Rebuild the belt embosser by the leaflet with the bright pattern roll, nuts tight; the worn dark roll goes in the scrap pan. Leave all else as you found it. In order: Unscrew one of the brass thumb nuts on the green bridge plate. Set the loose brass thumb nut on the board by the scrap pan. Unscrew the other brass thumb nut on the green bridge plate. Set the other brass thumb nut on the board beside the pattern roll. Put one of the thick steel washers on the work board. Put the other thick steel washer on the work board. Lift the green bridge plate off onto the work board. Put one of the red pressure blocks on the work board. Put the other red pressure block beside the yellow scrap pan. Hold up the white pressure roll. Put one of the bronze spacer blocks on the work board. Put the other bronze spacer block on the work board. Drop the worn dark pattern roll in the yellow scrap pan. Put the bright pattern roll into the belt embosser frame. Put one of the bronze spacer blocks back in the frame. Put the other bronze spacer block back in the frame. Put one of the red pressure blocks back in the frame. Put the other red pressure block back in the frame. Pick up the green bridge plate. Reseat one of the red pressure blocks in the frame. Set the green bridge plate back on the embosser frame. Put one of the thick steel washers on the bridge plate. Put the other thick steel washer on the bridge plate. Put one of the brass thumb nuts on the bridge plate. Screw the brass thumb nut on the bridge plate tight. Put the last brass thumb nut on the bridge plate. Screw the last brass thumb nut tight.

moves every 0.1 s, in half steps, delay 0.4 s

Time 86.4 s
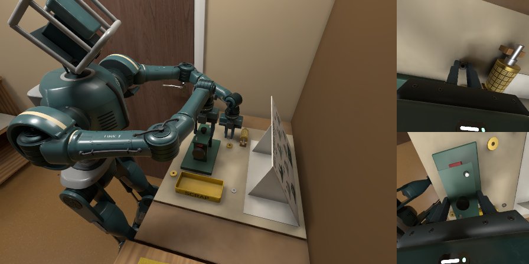C540 R508645424500600500597500475062e479597354 L542679456500600500597500474018e484610503

R532454472
R552498456
R561540445
R561560445 L500498500
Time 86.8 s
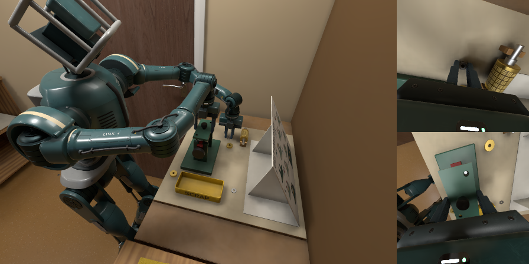C540 R508635423500600500597500475062e478590354 L542679456500600500597500474018e484610503

R561570445 L498480500
R559572447 L496454498500500500505
R554578450 L481428488e496464514
R548582455 L464414478
